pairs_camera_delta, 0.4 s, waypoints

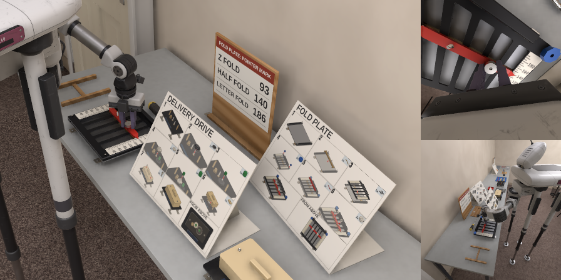R -281 -55 1833, -3 80 60, 97 16 -16, 25. Base. Camera 1909, 3 -80 -60

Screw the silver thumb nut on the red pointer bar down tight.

position x=+0 y=+0 z=+1 rotation rx=-0.6 ry=+14.2 rz=+10.7 grip=-25 | base forward=+0 left=+0 turn_left=+0.0
